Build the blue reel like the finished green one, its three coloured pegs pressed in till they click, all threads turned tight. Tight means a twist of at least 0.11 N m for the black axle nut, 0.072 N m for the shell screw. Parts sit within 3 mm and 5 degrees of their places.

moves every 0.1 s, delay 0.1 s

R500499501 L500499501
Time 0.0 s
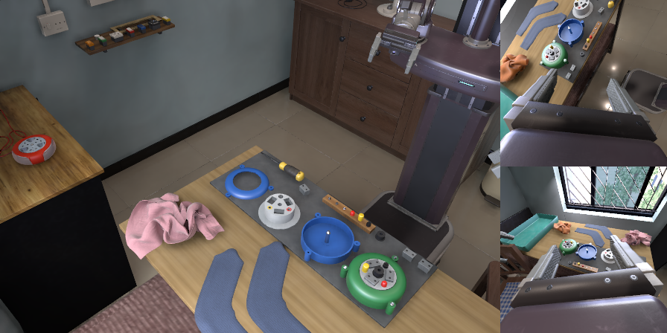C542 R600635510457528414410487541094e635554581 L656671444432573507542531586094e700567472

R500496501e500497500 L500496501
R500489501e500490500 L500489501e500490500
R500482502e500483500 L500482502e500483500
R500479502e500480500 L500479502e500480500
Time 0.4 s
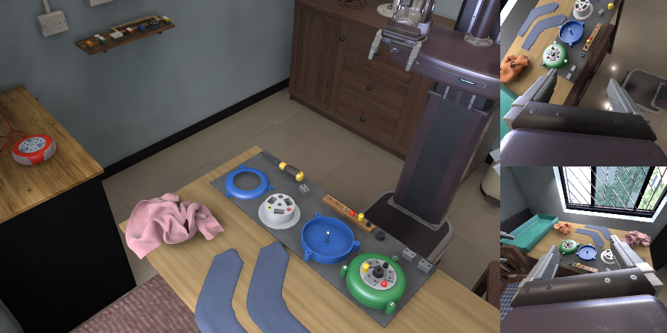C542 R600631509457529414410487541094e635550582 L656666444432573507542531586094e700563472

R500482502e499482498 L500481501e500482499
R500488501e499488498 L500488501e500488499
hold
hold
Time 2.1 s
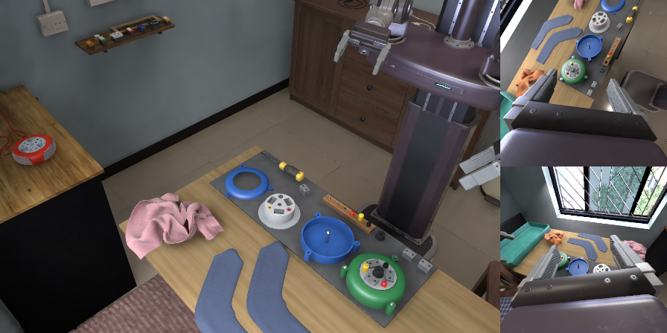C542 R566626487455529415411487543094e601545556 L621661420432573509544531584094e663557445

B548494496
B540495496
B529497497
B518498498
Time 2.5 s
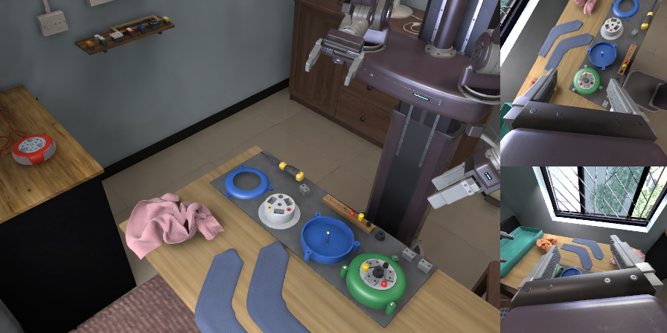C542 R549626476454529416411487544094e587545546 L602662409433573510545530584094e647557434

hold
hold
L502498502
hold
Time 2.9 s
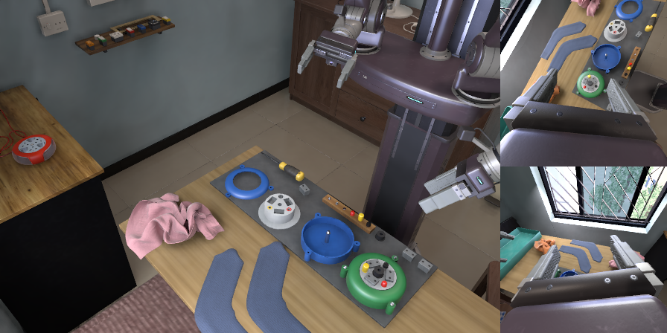C542 R547625476454528416411487545094e585545546 L601661408432573510545531584094e646557433

hold
hold
hold
hold
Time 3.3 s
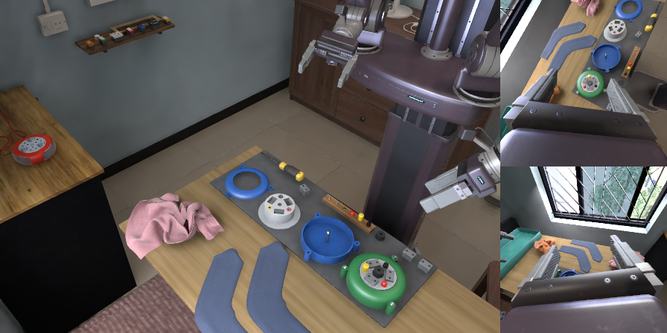C542 R547626475454529416411487545094e585545545 L600661407433573510545530584094e645557433

hold
hold
R497513502508500498480
R493528503518500495500
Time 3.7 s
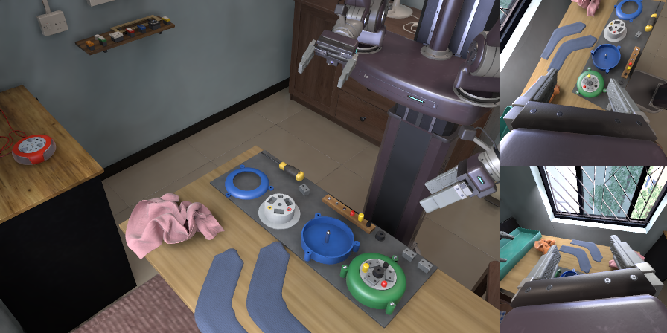C542 R547626475454530417411487544094e585544545 L601661407432573510545531584094e645557433

R491541507527499493500
R493550514534498490500
R498551523537497487500
R503546529536496486500
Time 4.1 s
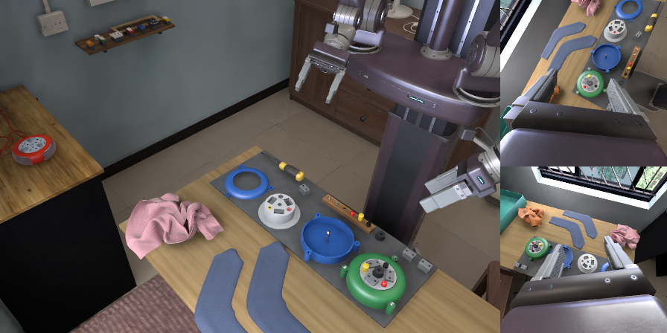C542 R544646479462568438408480535074e580544539 L600661407432573510545531584094e645557433

R505531527528496488500
R506518521518497491500
R506513518514497492500e490500489 Le500500501
R505512518514497493500
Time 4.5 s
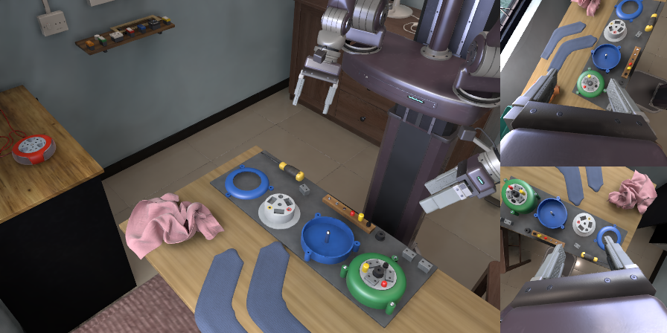C542 R545659489478592467404485522074e575544533 L600661407432573510545530584094e645557433

R504512518513498493500
R493519509512494493500
R477528497512488492500e461520466 Le500500501
R473537490508486490500
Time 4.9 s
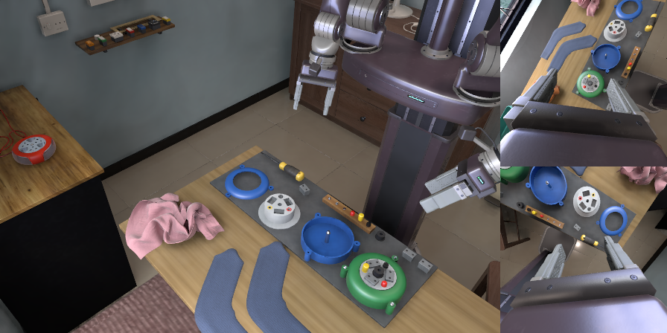C542 R544667494490598485401492512074e565549523 L601661407432573510545531584094e646557433

R481544488503485488500
R490548485498485486500
R495550479490486486500
R495551473483487488500
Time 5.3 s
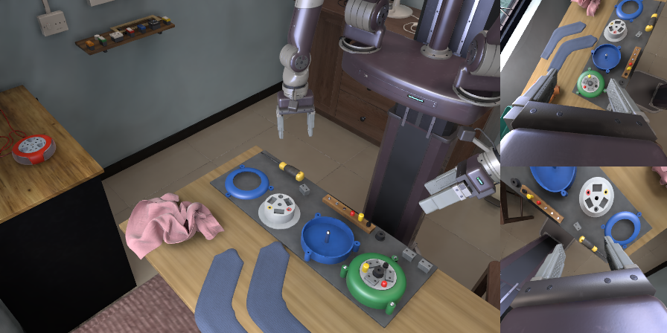C542 R536687487513598489401512489074e546570512 L600661407432573510545531584094e646557433

R491550469478489492500
R487548467475491496500e472563498
R481543467474493501500e479561503 Le500502500
R478536471476496505500
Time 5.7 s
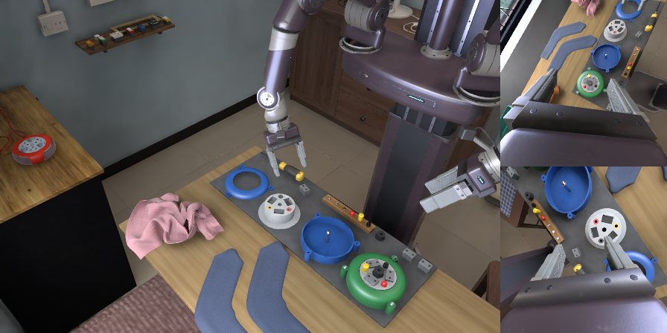C542 R532710473529588462407516467074e534598511 L600661407432573510545531584094e646558434

R482525480481498507500
R487516489487499506500
R493507496494500504500
hold
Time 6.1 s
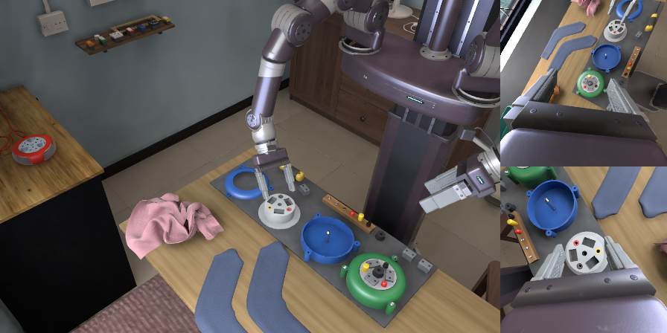C542 R526720464525579444408502461074e532610513 L600661407432573510545531584094e646557434

hold
hold
hold
hold
R501499502
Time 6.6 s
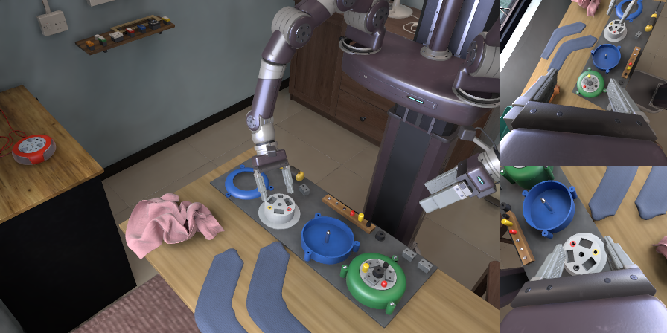C542 R525720464523579443408500462074e532611513 L600661407432573510545531584094e646558434

hold
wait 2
R500500501
R500503501
R500504501
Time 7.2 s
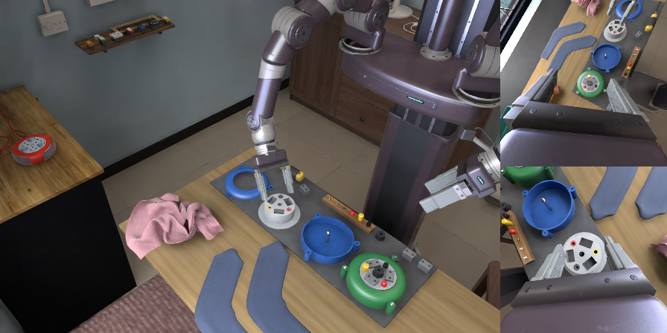C542 R525721464523579443408500462074e532612513 L600661407432573510545531584094e646558434

R500505501
R500505501499500500500
R501505501
R501505501
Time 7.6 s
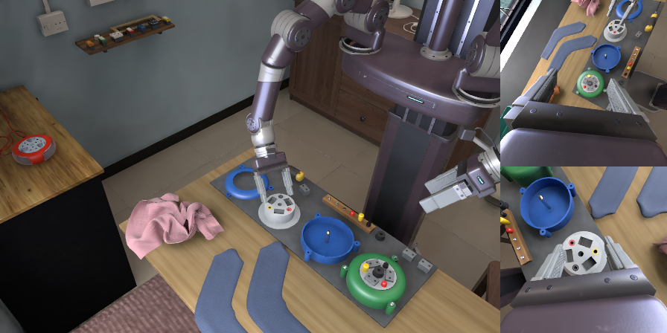C542 R525723464524578442408500462074e532614513 L600661407432573510545531584094e646558434

R500504501
R500504501
R500505501
R500505501500499499500
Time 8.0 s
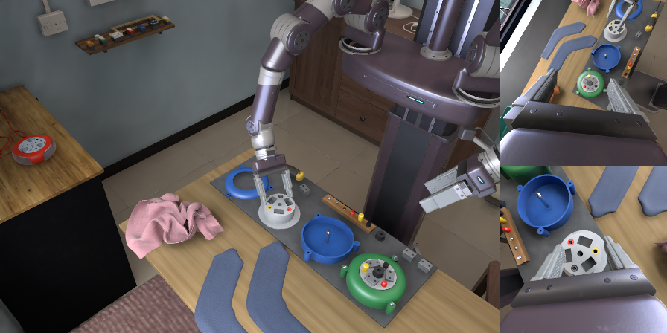C542 R525725464524578442408500462074e532616513 L600661407432573510545531584094e646558434

R500505501
R500505502
R500504501
R501504501
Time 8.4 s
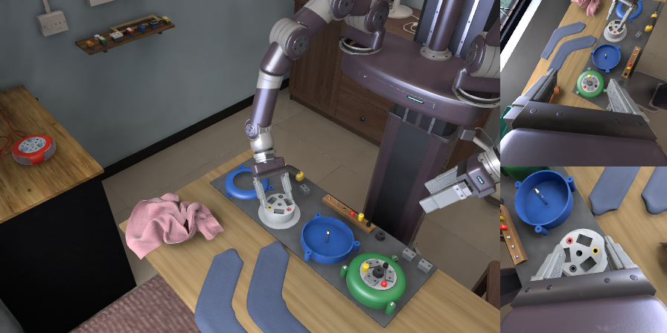C542 R525728465525578442408501461074e531619513 L600661407432573510545531584094e646558434

R501505501
R500505501
R500505501
R501505501
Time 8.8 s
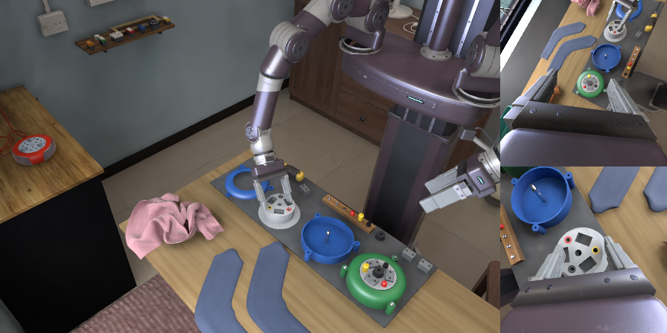C542 R525731465525578442408501461074e531622513 L600661407432573510545531584094e646558434

R500504501
R500503501
hold
hold
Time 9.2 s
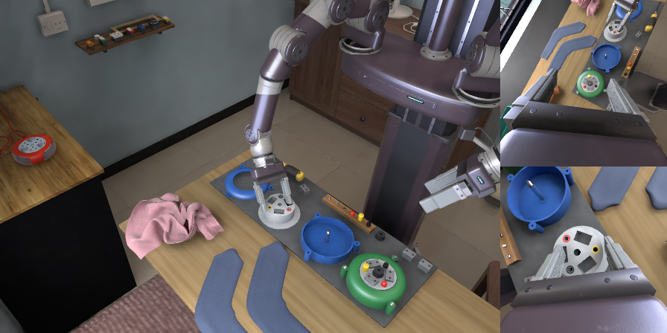C542 R525733465525578442408501461074e531624513 L600661407432573510545531584094e646558434

R501499501500500500481
hold
hold
R500499501
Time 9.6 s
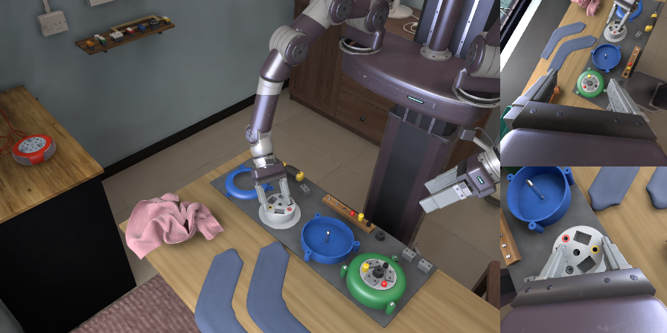C542 R525733465525578443408501461064e531624513 L600661407432573510545531584094e646558434

hold
R500495501
R501490501
R506480497500498501500
R513468491500495501500
R525466481501490500500
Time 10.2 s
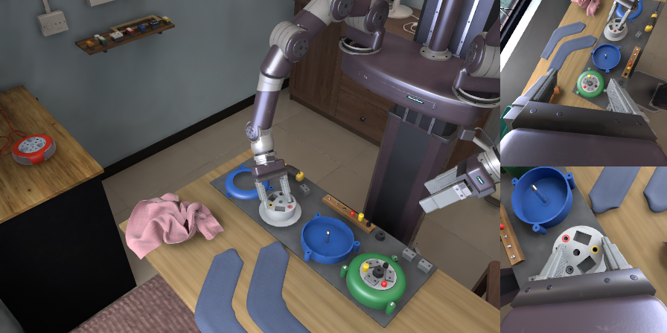C542 R526727463525578443409499459064e533615512 L600661407433573510545531584094e646558434

R539472471501484500500
R544481467500483500500
R543489467499484499500
R535496473499487499500
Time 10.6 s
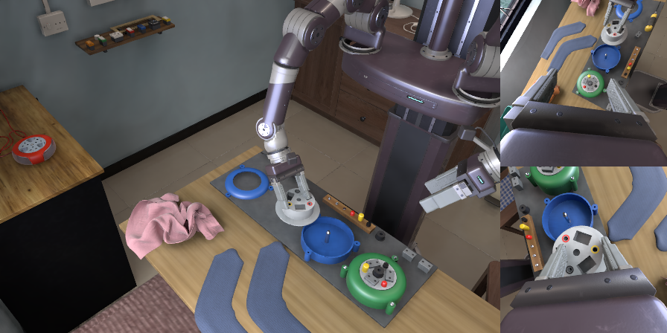C542 R543716451536579451420500440064e543608500 L600661407432573510545531584094e646558434

R525502482499492499500
R514503491
R505500498
hold
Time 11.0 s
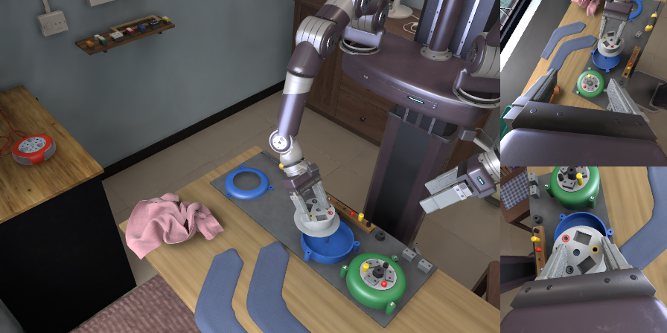C542 R552717443542578454426500433064e547610496 L600661407432573510545531584094e646558434

R500499501500499500500
hold
hold
R506499495
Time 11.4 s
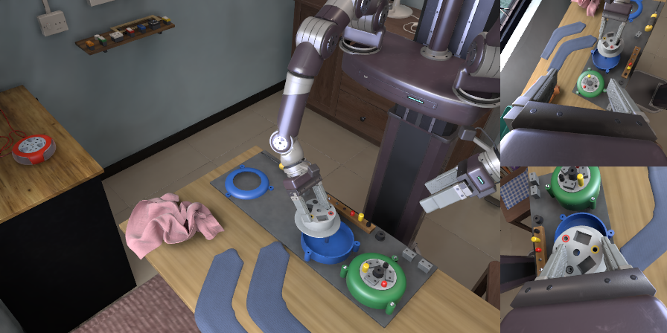C542 R552717443542578454427500432064e547610496 L600661407432573510545531584094e646558434

R511499489
R514499485
R515500484
R512503489
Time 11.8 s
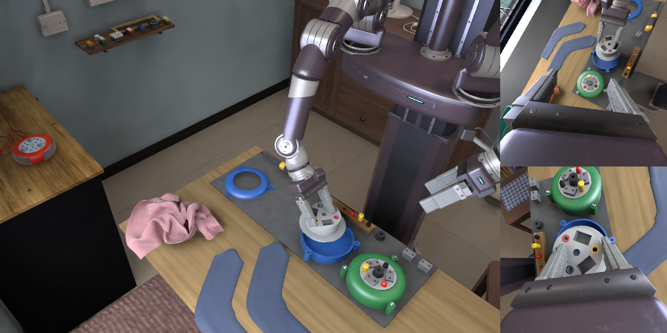C542 R557717437542579455427500432064e551612492 L600661407432573510545531584094e646558434

R506504495
R502502499
hold
hold
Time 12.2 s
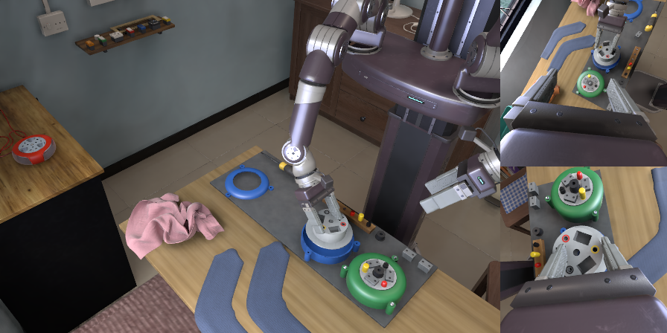C542 R559719435542578454427500432064e552613491 L600661407432573510545531584094e646558434

hold
hold
R501501501
R501503502500499500500
R500504502
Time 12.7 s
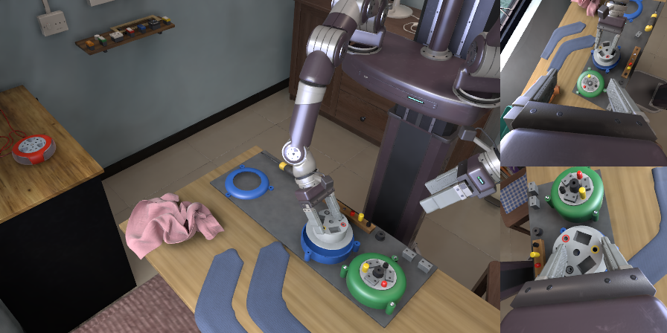C542 R560720435542579455427500432064e552614491 L600661407432573510545531584094e646558434

R500504501
R500505502
R500505502
R500504501
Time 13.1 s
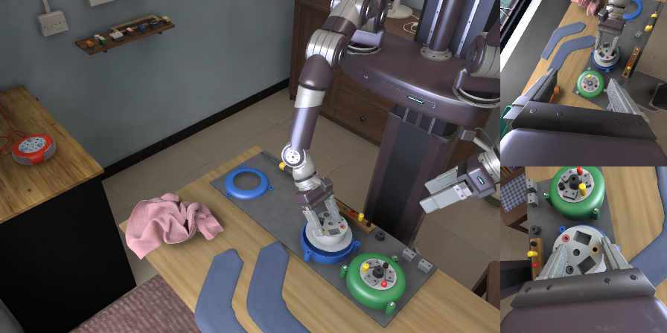C542 R559722435543578455427500431064e552616491 L600661407432573510545531584094e646558434

R500499501
hold
hold
hold
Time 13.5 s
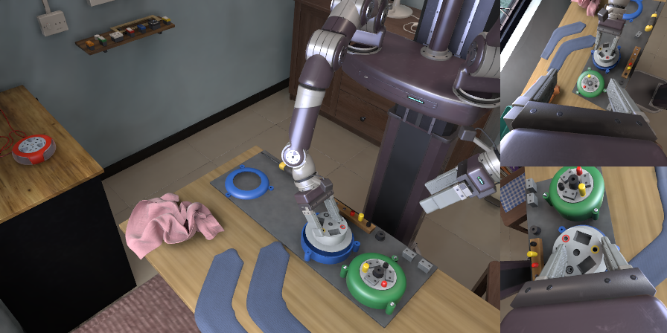C542 R559722435542579455427500431064e552616491 L600661407432573510545530584094e646558434

hold
hold
hold
hold
R500500501
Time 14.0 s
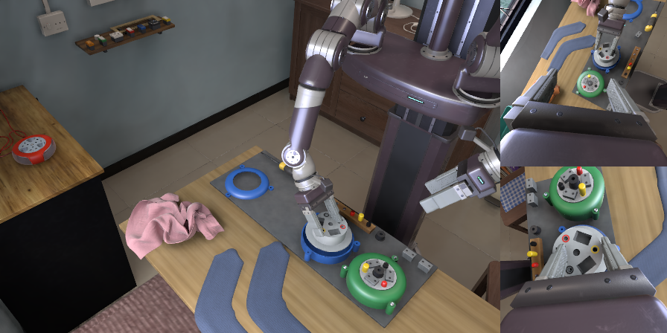C542 R559722435542579455427500432064e552616491 L600661407432573510545531584094e646558434

hold
R501499501
hold
R501499503
hold
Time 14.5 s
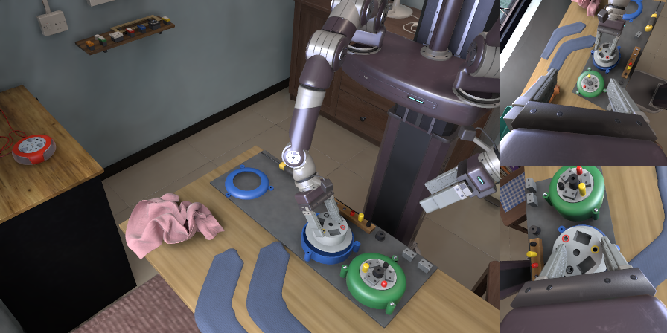C542 R560722435542579455427500431064e552616491 L600661407432573510545531584094e646558434

R500499503
R498498502
R498498501
R499499499
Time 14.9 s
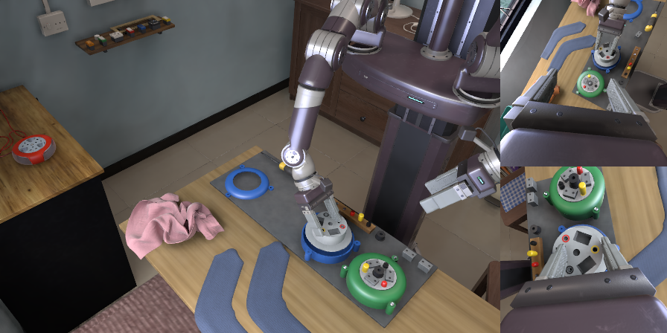C542 R559722435542578455427500432064e552616491 L600661407432573510545531584094e646558434

R500499499
R502499499
R503499500
R502499503
